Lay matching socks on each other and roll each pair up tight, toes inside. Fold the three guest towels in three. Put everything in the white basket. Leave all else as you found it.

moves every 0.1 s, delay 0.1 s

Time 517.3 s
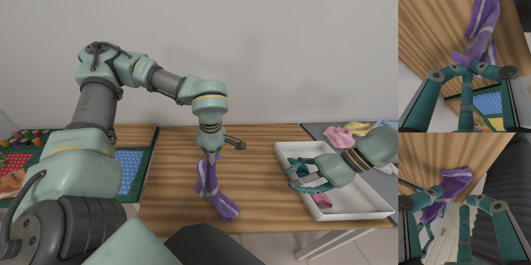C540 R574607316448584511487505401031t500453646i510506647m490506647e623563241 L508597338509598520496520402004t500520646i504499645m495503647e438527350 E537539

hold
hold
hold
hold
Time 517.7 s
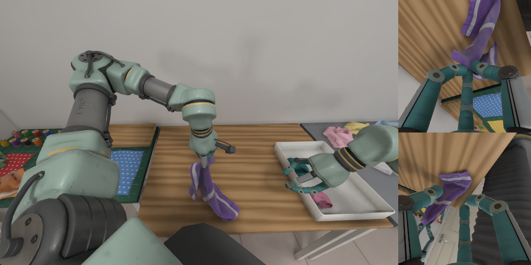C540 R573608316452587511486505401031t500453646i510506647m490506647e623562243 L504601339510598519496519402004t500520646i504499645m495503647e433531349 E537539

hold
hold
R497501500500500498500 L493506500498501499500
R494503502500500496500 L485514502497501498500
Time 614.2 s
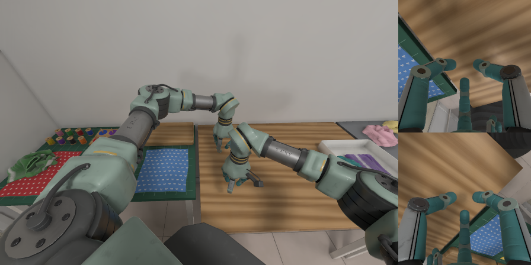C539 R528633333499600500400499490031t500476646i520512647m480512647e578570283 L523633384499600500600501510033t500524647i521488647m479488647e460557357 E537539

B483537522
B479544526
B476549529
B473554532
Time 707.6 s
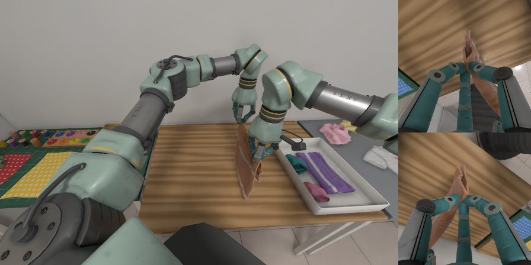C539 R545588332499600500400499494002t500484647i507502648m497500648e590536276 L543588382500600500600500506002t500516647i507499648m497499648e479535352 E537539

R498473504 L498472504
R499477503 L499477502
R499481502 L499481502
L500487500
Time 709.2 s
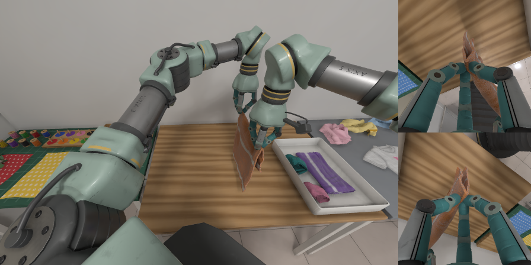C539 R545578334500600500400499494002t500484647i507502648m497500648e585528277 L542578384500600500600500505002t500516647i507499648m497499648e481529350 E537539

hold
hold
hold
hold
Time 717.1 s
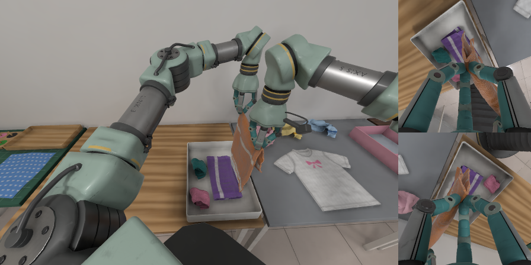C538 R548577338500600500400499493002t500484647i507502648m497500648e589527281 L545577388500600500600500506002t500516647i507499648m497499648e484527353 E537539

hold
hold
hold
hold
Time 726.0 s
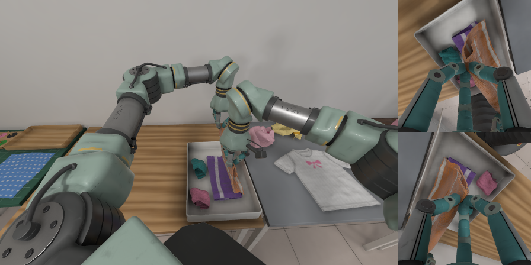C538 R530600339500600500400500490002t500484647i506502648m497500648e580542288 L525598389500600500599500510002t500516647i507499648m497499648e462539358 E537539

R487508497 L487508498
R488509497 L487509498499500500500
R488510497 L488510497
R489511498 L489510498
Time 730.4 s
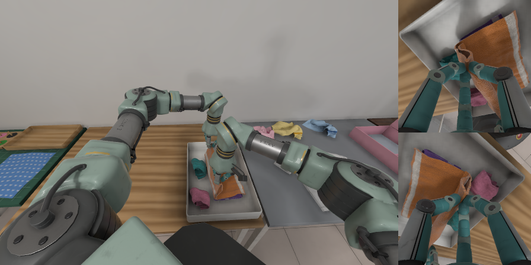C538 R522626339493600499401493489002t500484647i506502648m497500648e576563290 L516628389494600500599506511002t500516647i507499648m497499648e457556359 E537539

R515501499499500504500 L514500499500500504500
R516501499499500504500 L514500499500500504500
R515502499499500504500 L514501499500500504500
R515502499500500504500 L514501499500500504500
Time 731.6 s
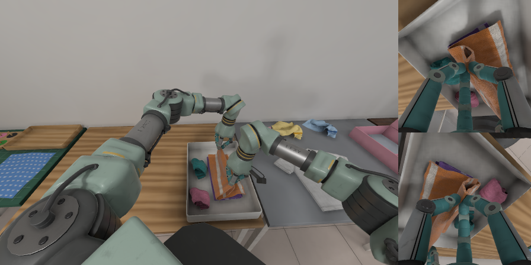C538 R536630340483599498402483489002t500484647i507502648m497500648e588568284 L529632390483599499598517511002t500515647i507498648m497499648e477557358 E537539

R513508499500500502500 L512507499
R511508499500500502500 L512507499500500502500
R511509499 L511507499
R510509498 L511508499
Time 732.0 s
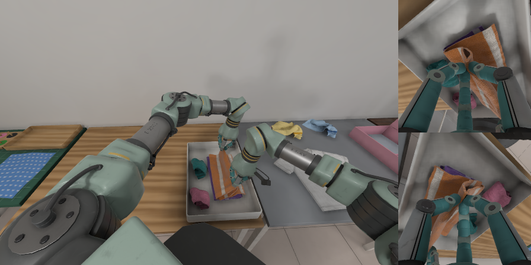C538 R539632340481598498403481489002t500484647i507502648m497500648e590570283 L532634390481598498598519510002t500515647i507498648m497499648e484559357 E537539

R509509498500500500500 L510508499
R508510498500500499500 L509509499500500499500
R508511499500500498500 L509508498
R508512499 L509509498501500498500
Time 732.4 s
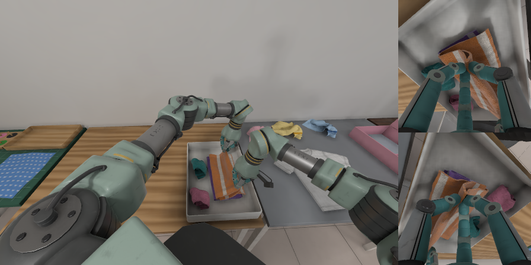C538 R542636340480598498403480489002t500484647i507502648m497500648e592572282 L536637390480598498597520511002t500515647i507498648m497499648e489561355 E537539

R507512499501500497500 L508509498501500498500
R506512499 L507510498501500497500
R506512498501500497500 L507510499501500497500
R505512498500500497500 L507510498500500496500
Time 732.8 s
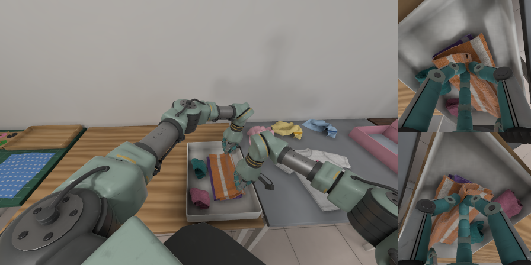C538 R544640340483598498402482489002t500484647i507502648m497500648e592573281 L538641390482598499598518511002t500515647i507498648m497499648e491563354 E537539

R504512498500500496500 L506510498500500496500
R503512499501500495500 L505511498500500495500
R503511499501500494500 L504510498501500494500
R502511499501500494500 L504510499501500494500
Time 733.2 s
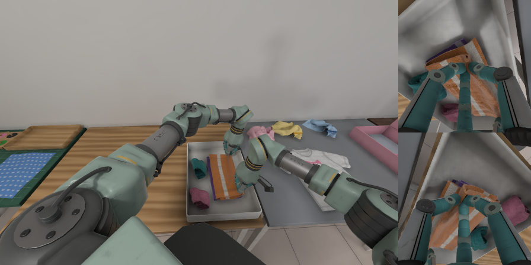C538 R546644340486599498402486489002t500484647i506502648m497500648e590575281 L541644390487599499598514511002t500515647i507498648m497499648e491566354 E537539

R502509498 L503508498501500495500
R501507498501500496500 L503507498
R501504498
L501501498500500499500
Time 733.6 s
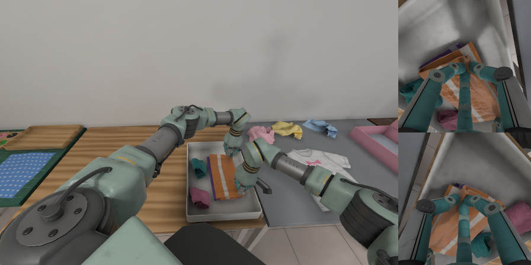C538 R547647340492600499401491489002t500484647i506502648m497500648e589576282 L542648391492600499599508511002t500515647i507498648m497499648e489569354 E537539

hold
R500499498500500500500
hold
hold
R500499499500500499500 L499499498501500499500
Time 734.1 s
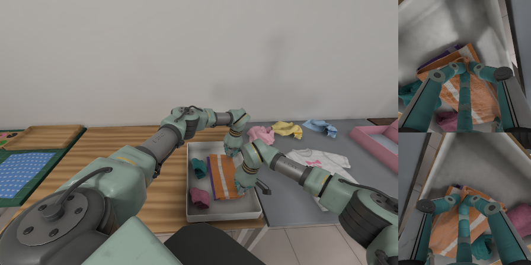C538 R547648340493600499401493489002t500484647i506502648m497500648e589576282 L542648391493600499599507511002t500515647i507499648m497499648e489569354 E537539

R500501499500500498500 L499501497501500498500
R500503499500500496500 L499503497501500496500
R500504499500500495500 L499504497500500495500
R500504498 L500503498
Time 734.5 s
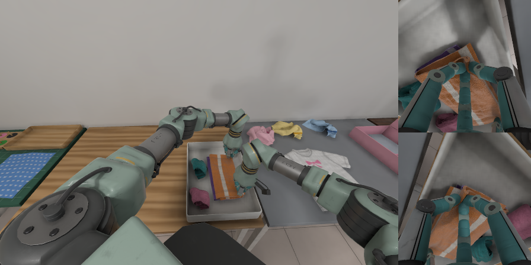C538 R547649340495600499401495489002t500484647i506502648m497500648e588576283 L542649390495600500599505511002t500516647i507499648m497499648e488570354 E537539

L500501498500501497500
hold
hold
hold
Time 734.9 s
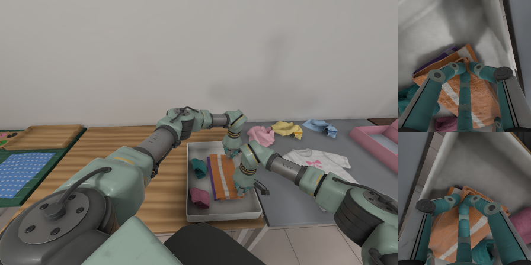C538 R547650340498600499401498489002t500484647i506502648m497500648e587576283 L543650390498600500599502510002t500516647i507499648m497499648e486571354 E537539

R500499499
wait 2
Rt500516491i478489484m522489483 L500498498t500484491i478510484m522512483
R500498498t500507495i492497492m507498492 Lt500493496i491503493m507503492
R500497498t500497499i507506498m489508499 L500497498t500503499i507493498m489493499
R500496498t500493500i513509500m483511500 L500496498t500507500i513490500m483489500
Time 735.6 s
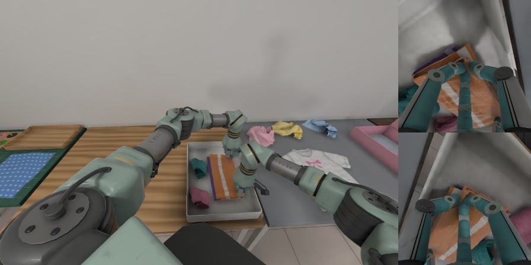C538 R547650340498600499401498489003t500484646i507503647m496501647e586576283 L542650390499600500599501510003t500516647i507498647m496498647e485571355 E537539

R500495498t500492501i515509500m482511500 L500495498t500509501i515490500m482490500
R500495498i511506501m488507500 L499494498i511494501m488493500
R500494499t500498500i504503500m495503500 L500494498t500502500i504498500m496498499
R501493499m499500501 L500492498
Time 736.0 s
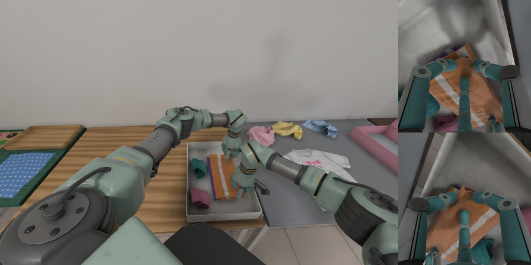C538 R547649340498600499401498489031t500476647i520512646m480512646e587575283 L542649390499600500599501510032t500524647i520488646m479488647e485570355 E537539

R501491499t500501500i499500500 L500491498m501501500
R500489498t500503499i497498499m503499499 L500488498
R500485498t500507498i493496498m507496497 L499485498
R499482498t500499500i500500501m501500499 L498482498
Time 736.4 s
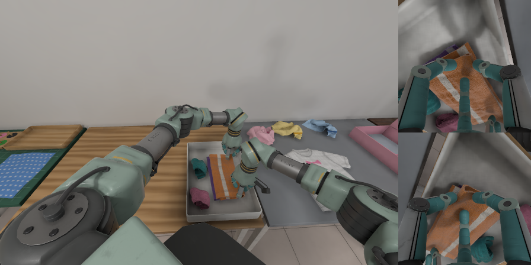C538 R547647340498600499401498489029t500478646i519511646m480511646e587574283 L543647390499600500599501510031t500524647i520488646m480489646e485569355 E537539

R498479498t500498501i502501501m499501501 L497479498
R496478498 L496477498
R494476498m498501501 L494476498
R492475498 L491475497
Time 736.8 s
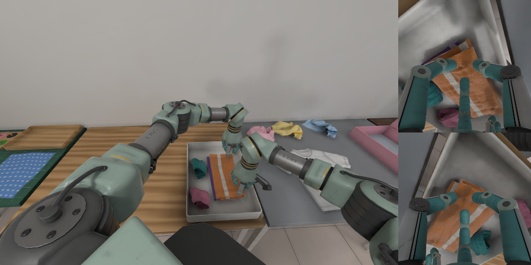C538 R546641340498600499401498489029t500477647i519511647m481511647e588571284 L542641390499600500599501510031t500524647i520488646m480489646e483566356 E537539

R489474498 L489474498
R487474498 L486474498
R484476497 L484476498e483491503
R482479497 L482478497
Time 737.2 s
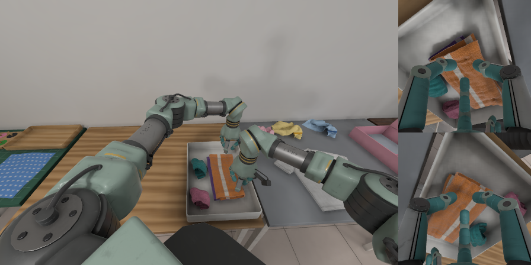C538 R543634340498600499401498489030t500477647i520512647m480511647e588566285 L538634390499600500599501510031t500524647i520488646m480489646e478561357 E537539

R482482497 L482482497
R484485498 L483484497
R489489498 L488489497
hold
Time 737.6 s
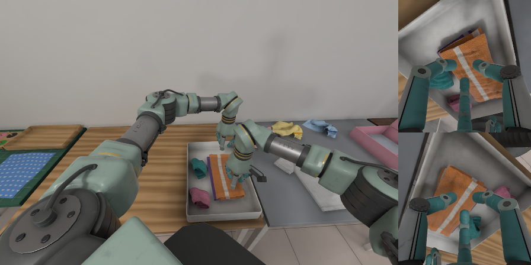C538 R538628340498600499401498489030t500477647i520512647m480511647e585562286 L533628390499600500599501510031t500524647i520488646m480489646e472558359 E537539

hold
hold
hold
B499501500
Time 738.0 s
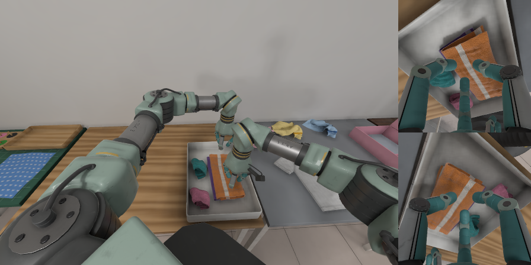C538 R537628340498600499401498489030t500477647i520512647m480511647e584562287 L532628389499600500599501510031t500524647i520488646m480489646e470557359 E537539

B497504500
R499499498 B493508500
B489513500
B484518500
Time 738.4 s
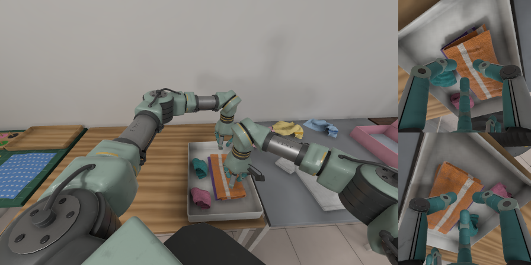C538 R535628340498600499401497489030t500477647i520512647m480511647e583562287 L531628389498600500599502510031t500524647i520488646m480489646e469557359 E537539

B481523500
B477527501
B474531501
L500499499 B470534501
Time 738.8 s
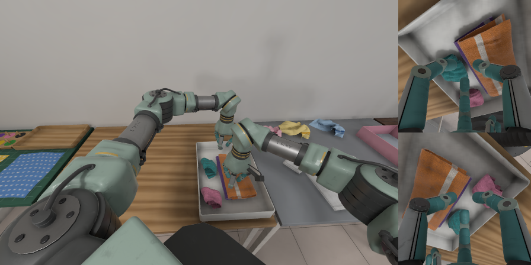C540 R529629334498600499401498490030t500477647i520512647m480511647e578563281 L525629384499600500600501509031t500524647i520488646m480489646e464559354 E537539

B467538500
B464542500
B461546501
B458549501
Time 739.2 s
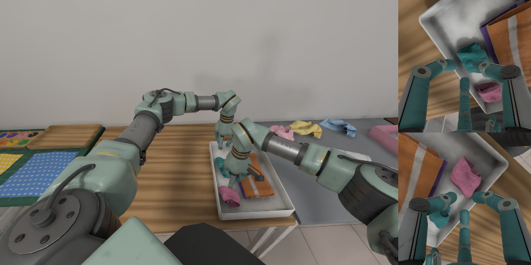C539 R530628335498600499401498489030t500477647i520512647m480511647e580562282 L525628385498600500599502510031t500524647i520488646m480489646e465558354 E537539

B456551501
B454553501
B452555501
B450557501
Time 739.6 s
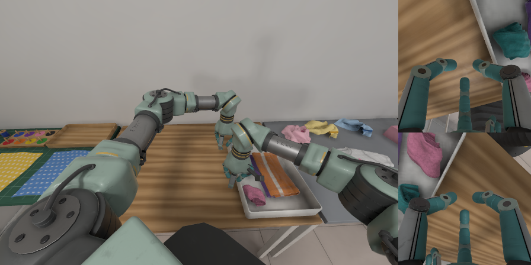C540 R528630331498600499400498491030t500477647i520512647m480511647e578563278 L524630381499600500600501508031t500524647i520488646m480489646e465559352 E537539

B449559501
B449560501
B448561501
B448561501
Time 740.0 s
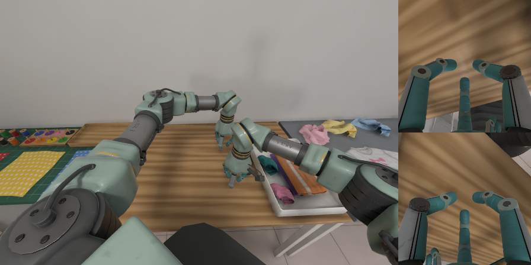C540 R529630332498600499401498489030t500477647i520512647m480511647e580564280 L524630382499600500600501510031t500524647i520488646m480489646e466560352 E537539

B447561501
B448561501
B449560501
B450558501
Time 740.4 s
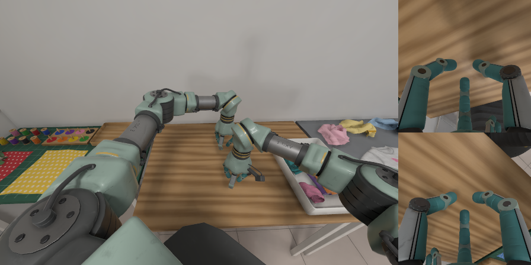C539 R531629336498600499401498490030t500477647i520512647m480511647e582563283 L527629386499600500600501509031t500524647i520488646m480489646e468559356 E537539

B451557501
B452555501
B454553501
B456551501
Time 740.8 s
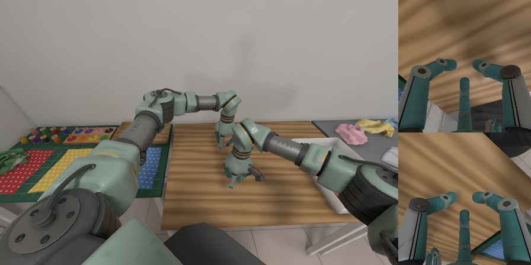C539 R532631335498600499401498488030t500477647i520512647m480511647e583565282 L527631385499600500599501511031t500524647i520488646m480489646e468561354 E537539

B459549501
B462545500
B464541500
B467538500
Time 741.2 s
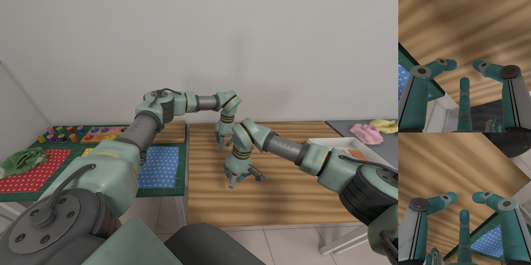C539 R531631334498600499401498490030t500477647i520512647m480511647e581564281 L526631384499600500600501509031t500524647i520488646m480489646e467560354 E537539

B470534501
B474530501
B478526501
B482522500
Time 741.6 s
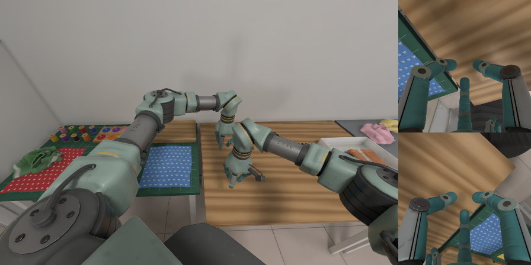C539 R533629334498600499401498489030t500477647i520512647m480511647e583563281 L528629384499600500599501510031t500524647i520488646m480489646e469558353 E537539

B485517500
B489513500
B493508500
B497504501
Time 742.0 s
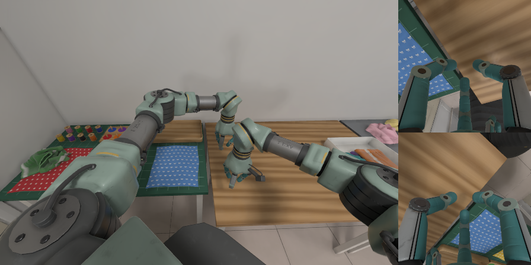C540 R535632333498600499401498488030t500477647i520512647m480511647e584565281 L530632383499600500599501511031t500524647i520488646m480489646e469561352 E537539

B499505507
B500513519
B500523533
R494499501500500499500 B499533547
